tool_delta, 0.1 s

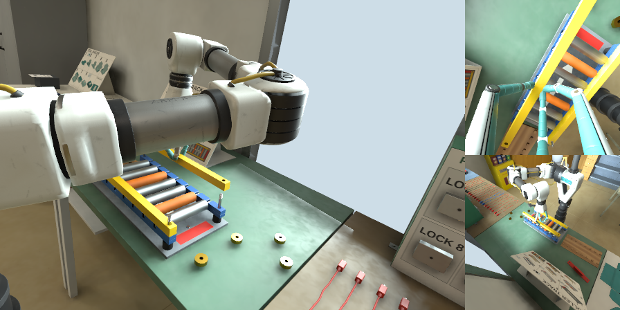R -119 324 706, 0 100 0, -68 0 -74, 9, tips 0 -24 198, 4 2 199, -3 2 199. Base. Camera 453, 6 38 92, 99 -16 0

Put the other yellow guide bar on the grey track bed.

R500498502499501501536t500531489i463479477m539476474 B500500500
